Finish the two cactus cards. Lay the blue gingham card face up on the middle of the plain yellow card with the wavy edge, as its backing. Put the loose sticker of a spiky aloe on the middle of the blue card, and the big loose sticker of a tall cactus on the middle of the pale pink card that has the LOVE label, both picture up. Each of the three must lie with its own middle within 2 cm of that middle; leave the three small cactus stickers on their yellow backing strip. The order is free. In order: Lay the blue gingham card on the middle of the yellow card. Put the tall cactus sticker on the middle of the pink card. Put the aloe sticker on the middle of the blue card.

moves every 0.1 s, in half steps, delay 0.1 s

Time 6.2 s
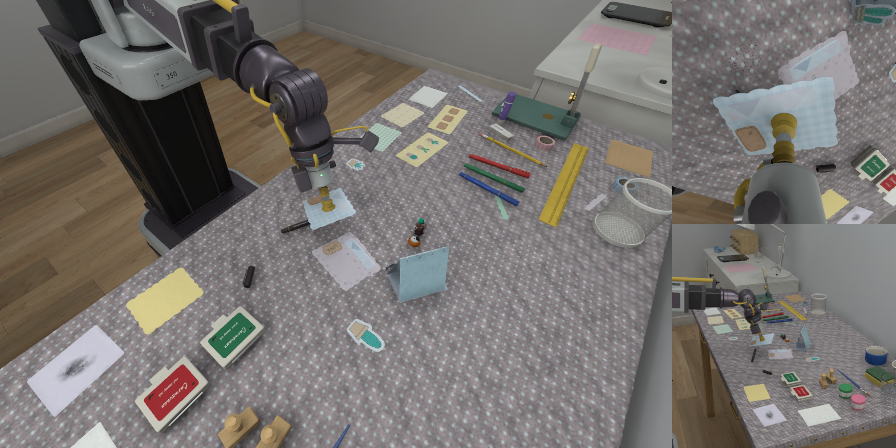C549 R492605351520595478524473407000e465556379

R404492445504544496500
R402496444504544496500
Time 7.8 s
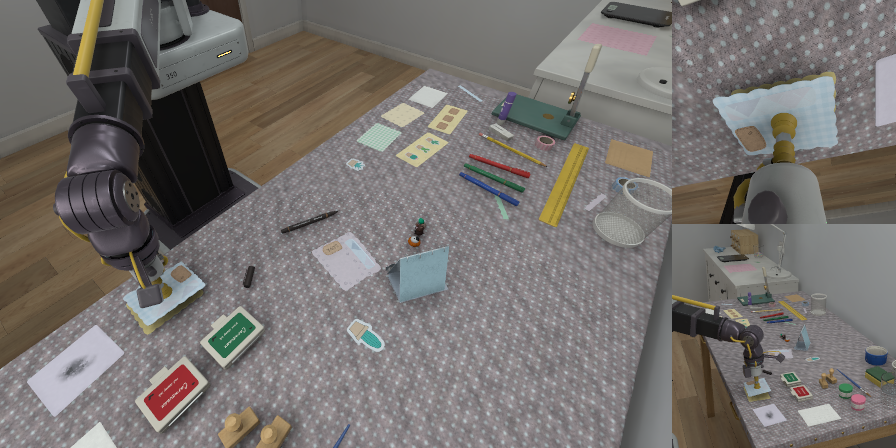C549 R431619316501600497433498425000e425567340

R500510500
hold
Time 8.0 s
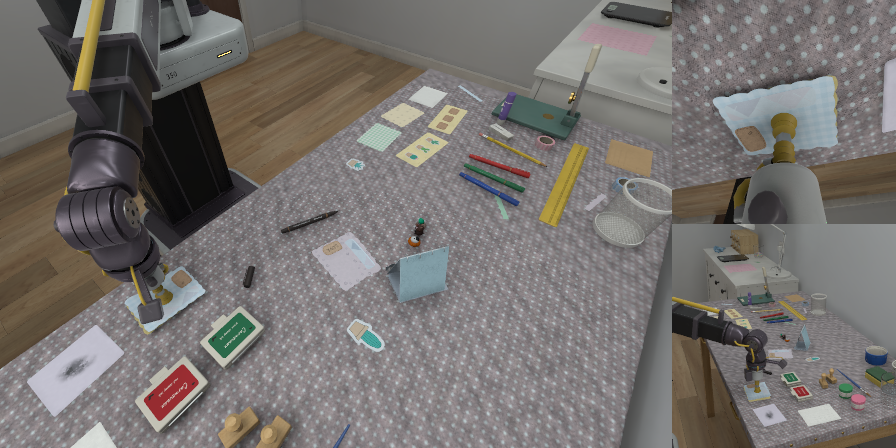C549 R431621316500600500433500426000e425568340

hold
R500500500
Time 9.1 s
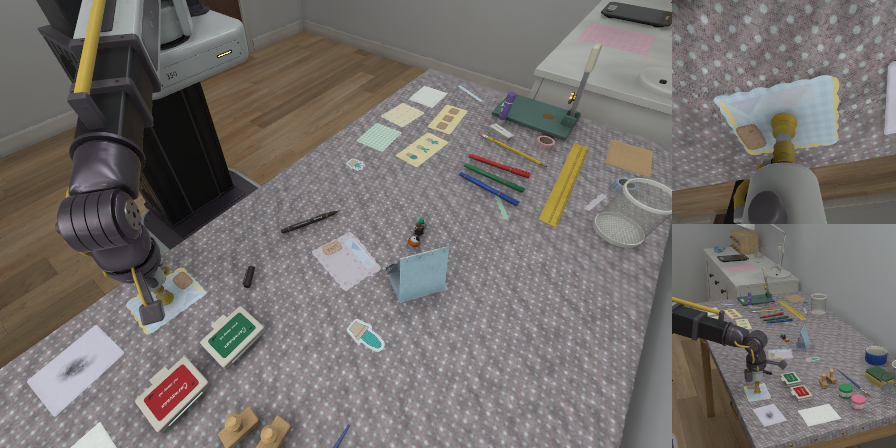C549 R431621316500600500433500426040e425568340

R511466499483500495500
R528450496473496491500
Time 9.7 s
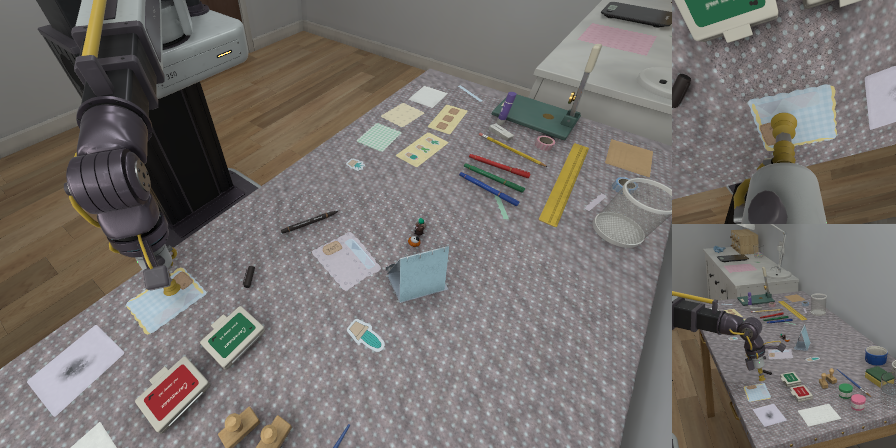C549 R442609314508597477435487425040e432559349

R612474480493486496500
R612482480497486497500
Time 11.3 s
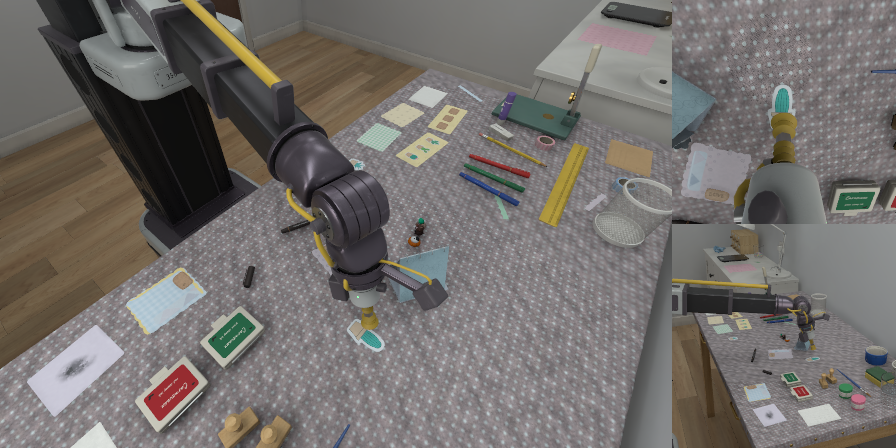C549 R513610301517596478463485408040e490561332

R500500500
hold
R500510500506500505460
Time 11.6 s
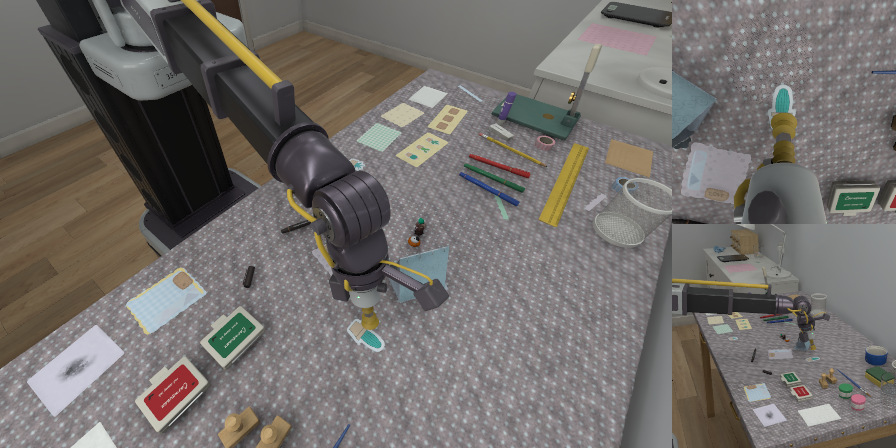C549 R513610302517596478463485408040e490561332

R499526499516500512500
R497542497524500519500
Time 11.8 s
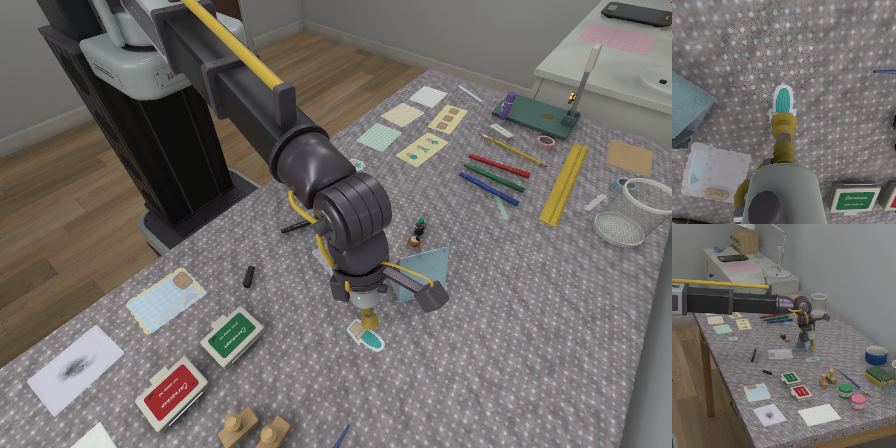C549 R512612302513597482464488408040e491562330

R497550497529500521500
R499544499524500519500
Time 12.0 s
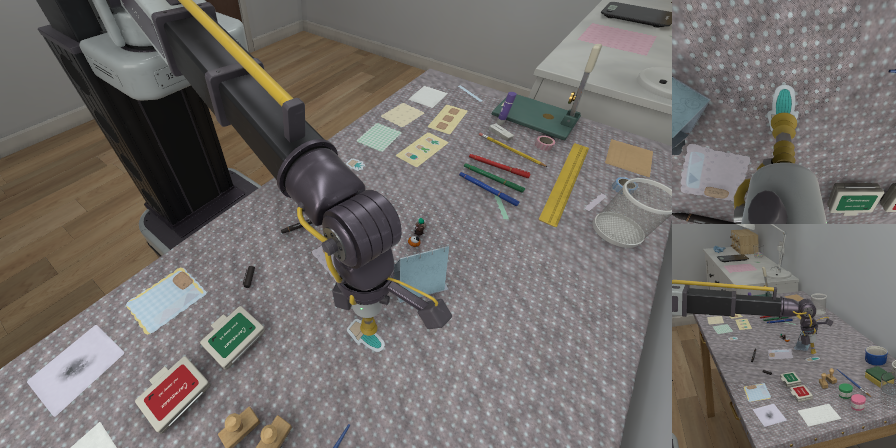C549 R512616301507599491464494407000e494565326

R500534500516500512500
R501520501
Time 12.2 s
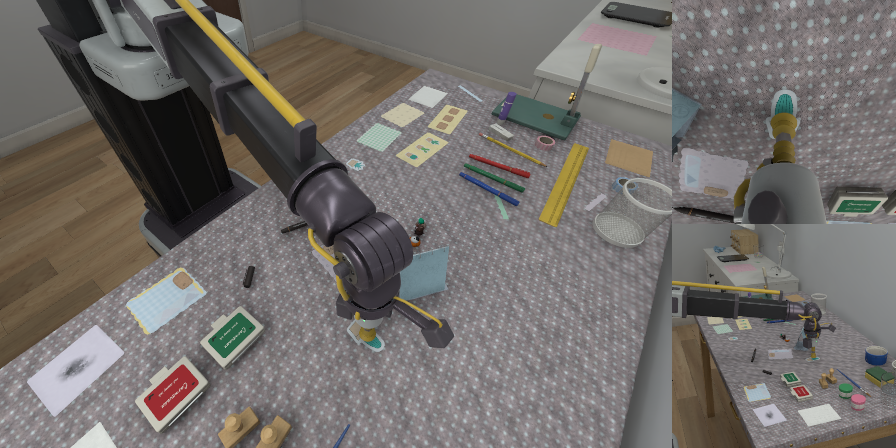C549 R512620301502600497465498407000e496568323

R500510500
R500502500
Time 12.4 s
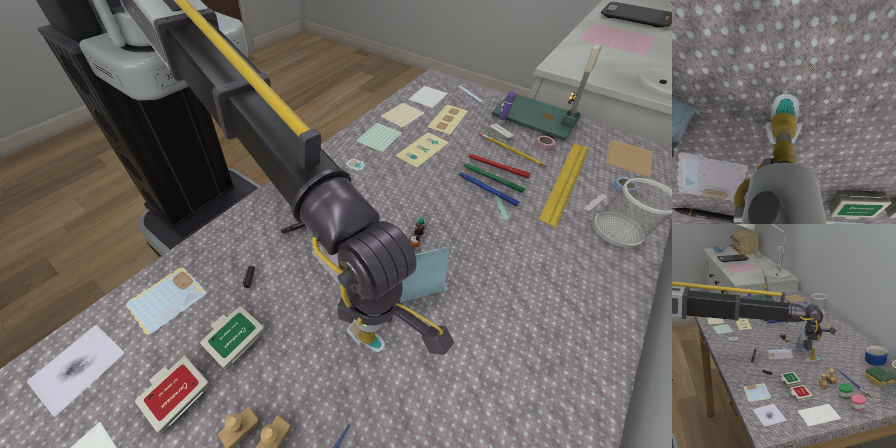C549 R512621301502600498465499406000e497569322

hold
hold
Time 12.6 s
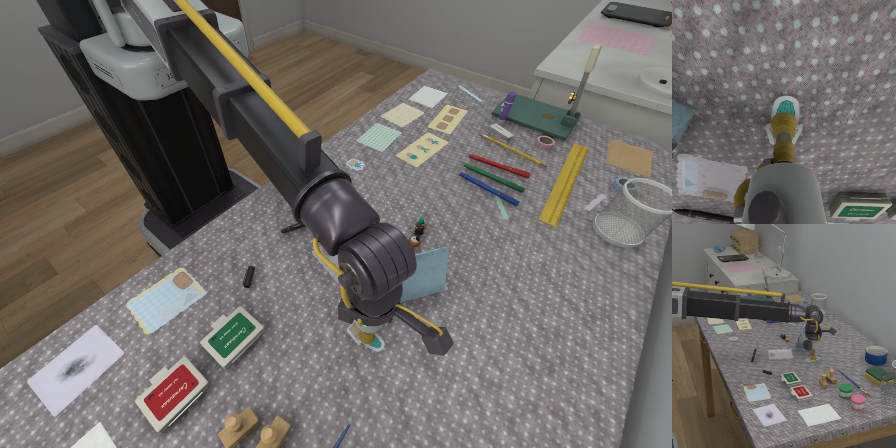C549 R512621301502600498465499406000e497569322

R500492500499500499500
R500484500497500497500
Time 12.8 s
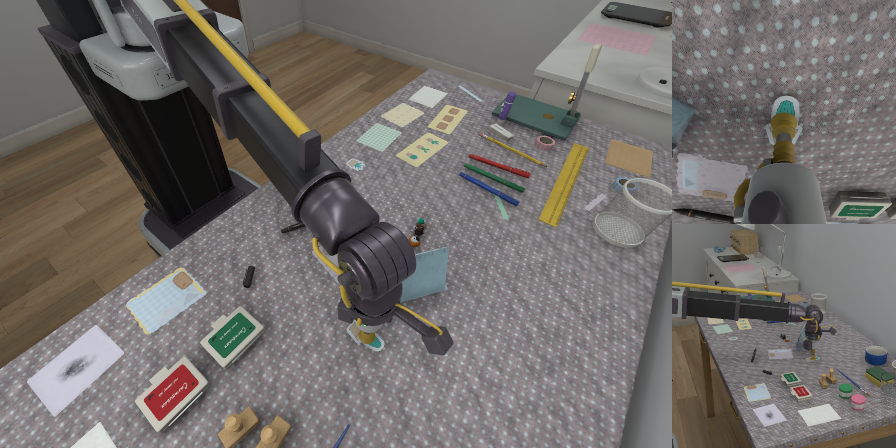C549 R512621301502600498465498406000e497569322

R500470503488500492500
R499462507481500485500
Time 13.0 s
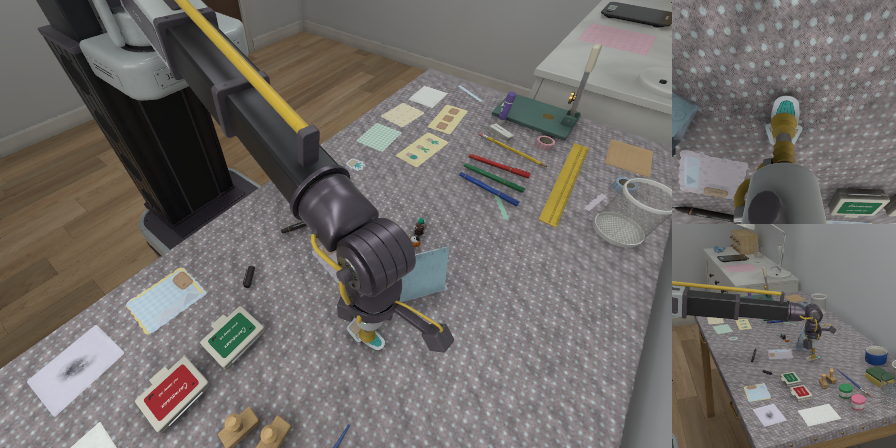C549 R512619301504600495465497407000e496567324

R498456511474500482500
R497458516476500481500
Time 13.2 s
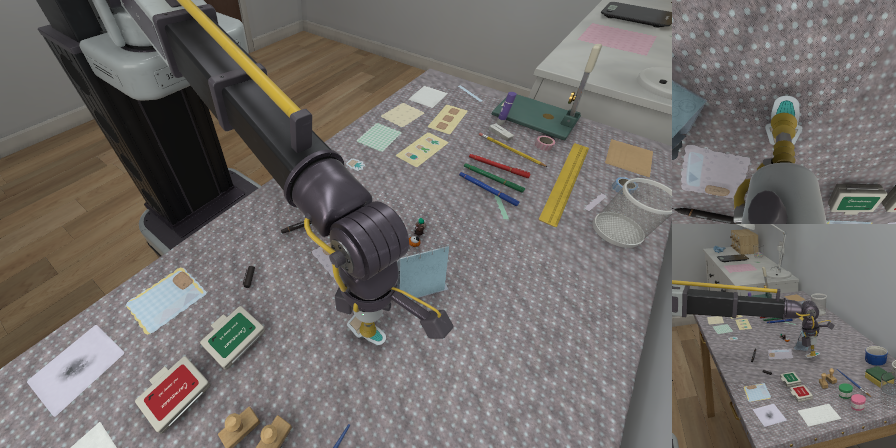C549 R512614302509599487464491407000e493564328

R498472511484500488500
hold
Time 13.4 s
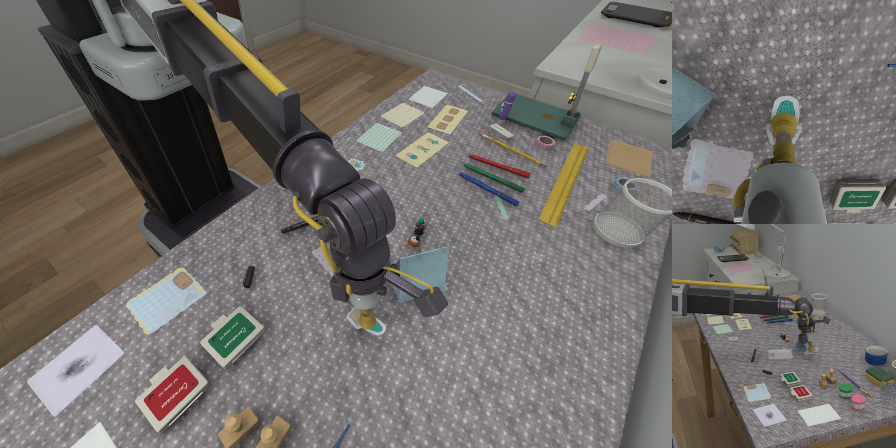C549 R512611304514597481464487408000e490562333

hold
hold
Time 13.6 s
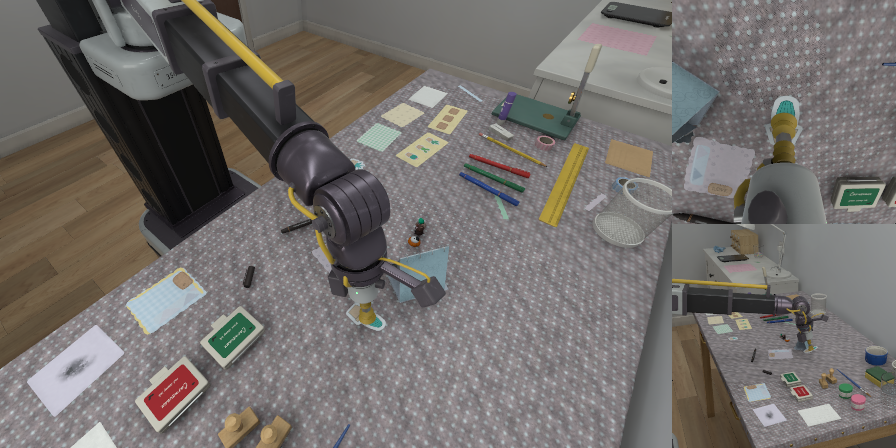C549 R512611304515597480464487408000e490561333

hold
R497496521498508496500
R492490544498516490500
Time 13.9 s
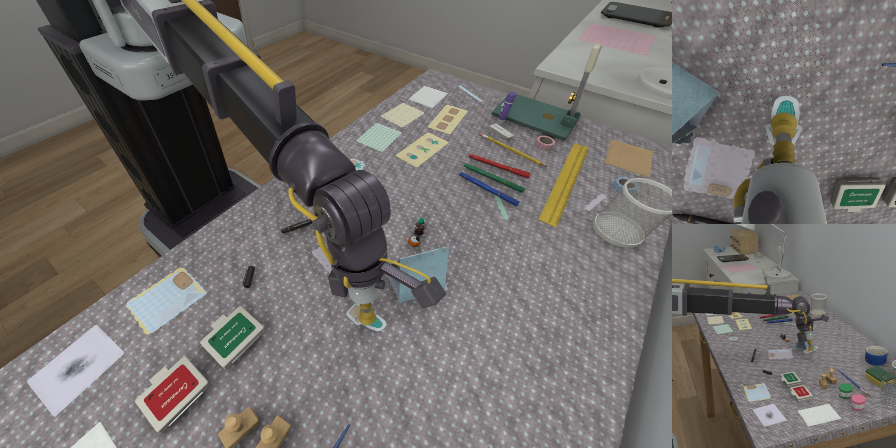C549 R512611304515597480463487408000e490561334

R487488574499522489500
R485492589502524491500
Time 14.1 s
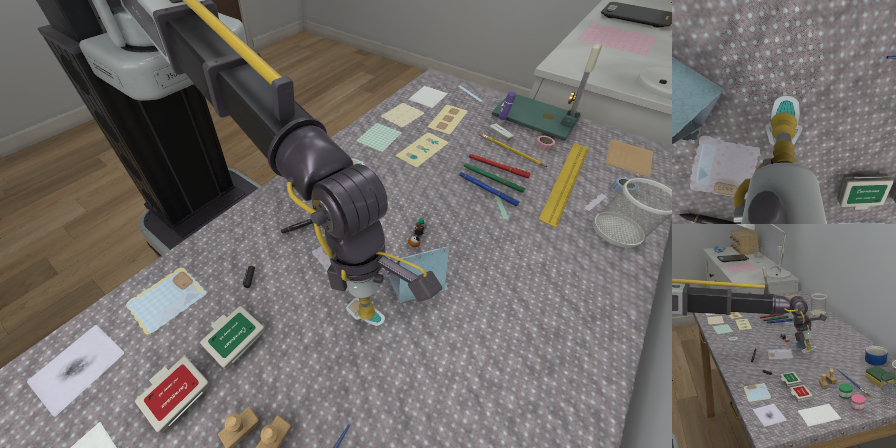C549 R511610309517596478457487410000e487561341

R485504597510524498500
R485516594516522503500
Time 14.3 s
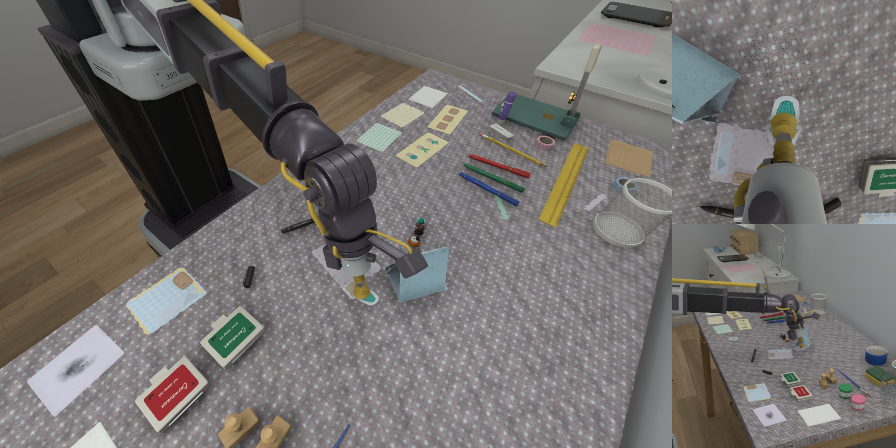C549 R510609318517596478450489414000e485560350

R487530583523520510500
R489538566526516516500
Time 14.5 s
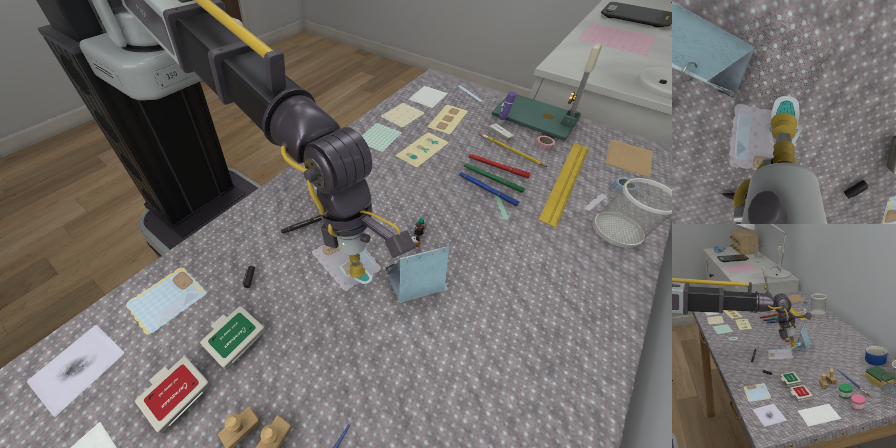C549 R508611326515597482444493417000e485562355

R494544543528514520500
R496542523525510520500
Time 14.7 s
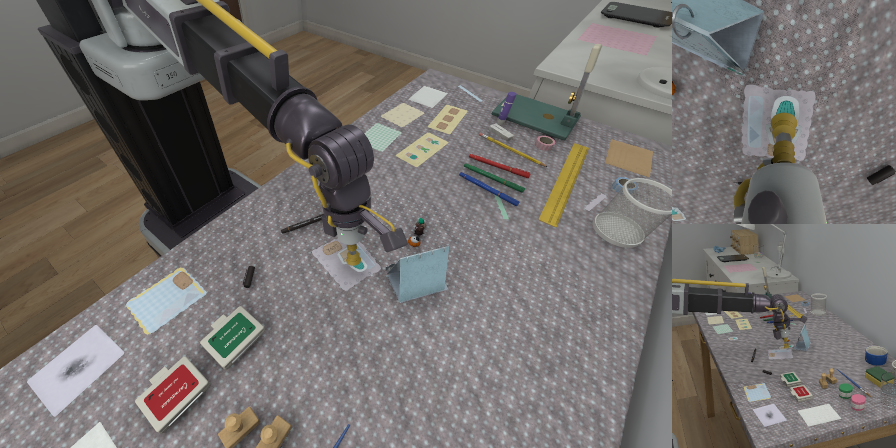C549 R507615332508599490440497420000e487564355

R499532510516506515500
R499520504
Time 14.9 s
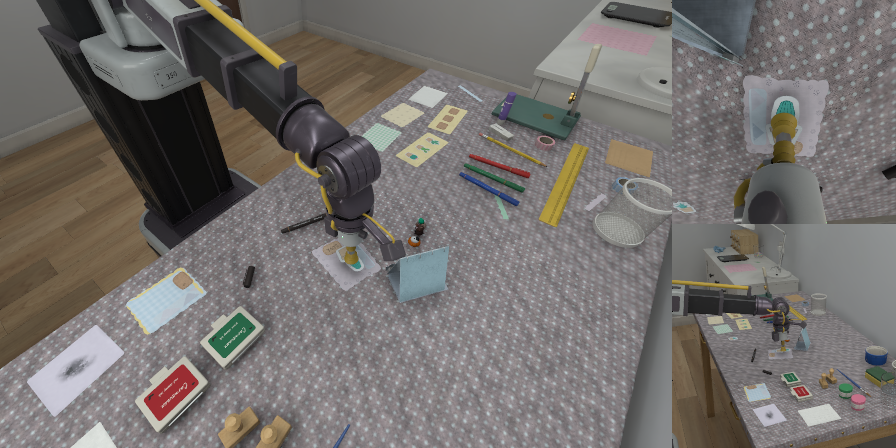C549 R507619334502600498438500422000e490567353

R499510501
hold
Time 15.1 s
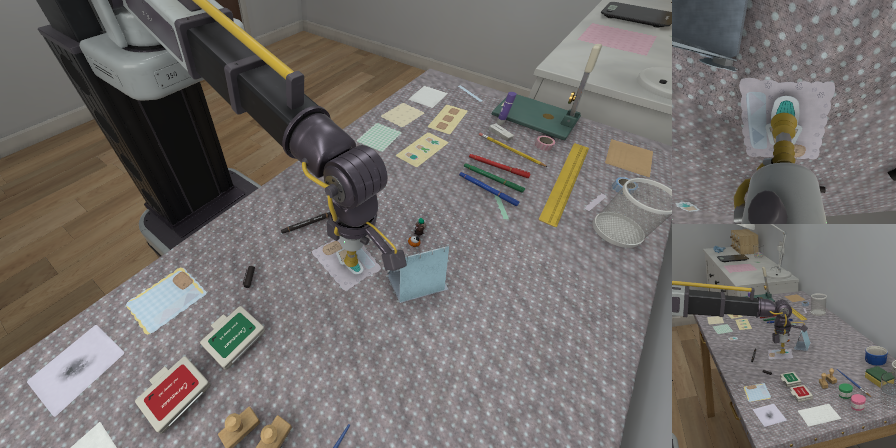C549 R507621334500600500437500422000e490568353

hold
hold
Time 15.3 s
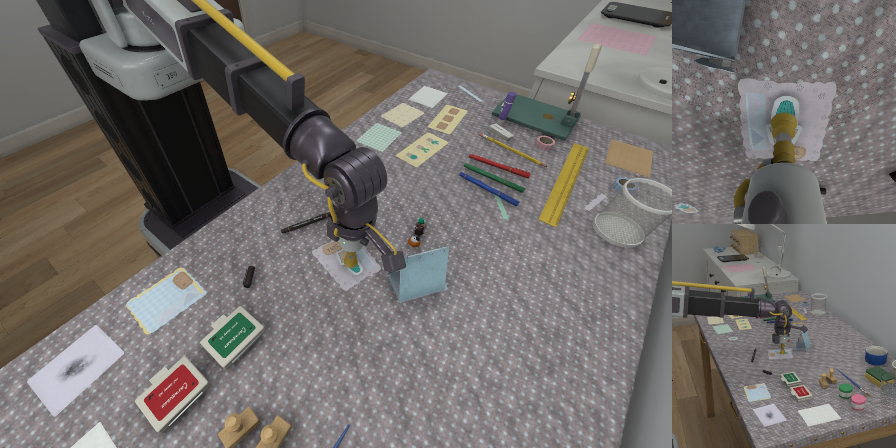C549 R507621334500600500437500422000e490568353

R500500500500500500530
hold
hold
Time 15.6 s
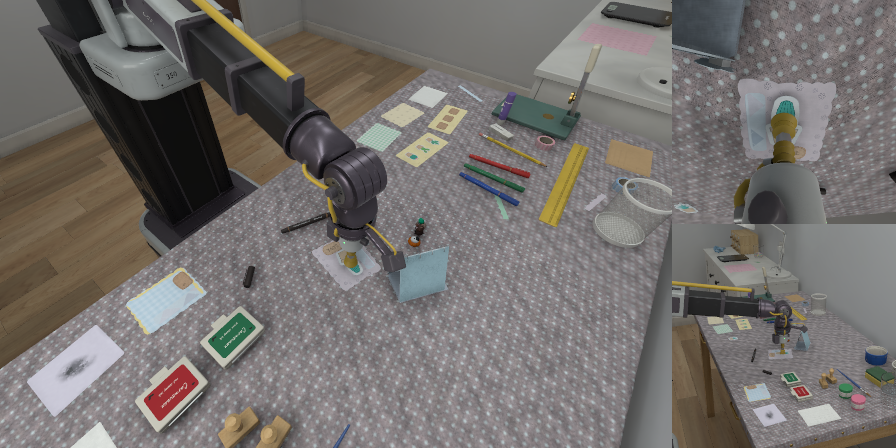C549 R507621334500600500437500422000e490568353

hold
hold
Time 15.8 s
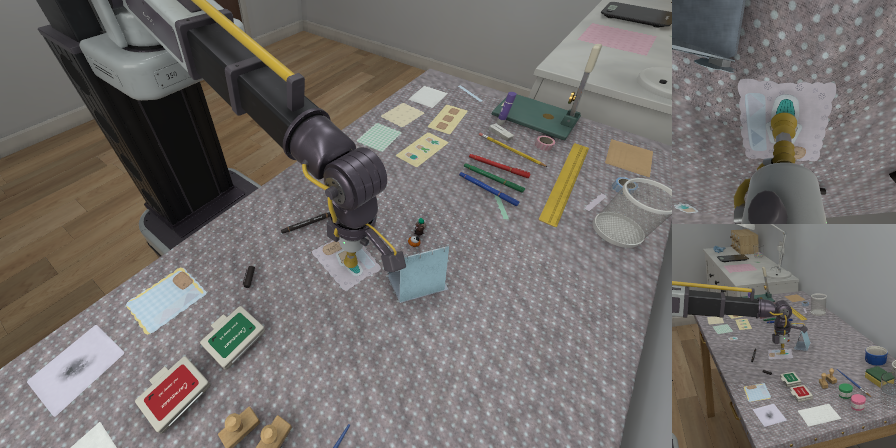C549 R507621334500600500437500422040e490568353

hold
R500494500499500499500
R501484501494500495500
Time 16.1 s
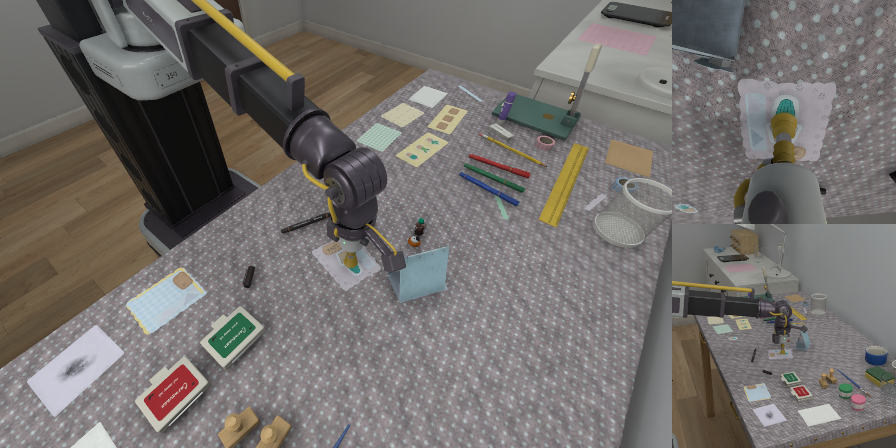C549 R507621334500600500437500422040e490568353

R502466510487500488500
R501450525478498480500
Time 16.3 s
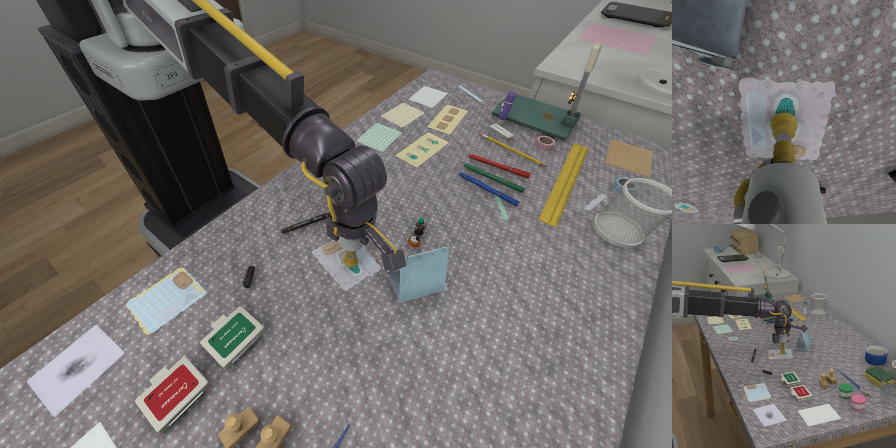C549 R507619334502600497437499422040e489566355

R502442548472496475500
R504444573473492473500
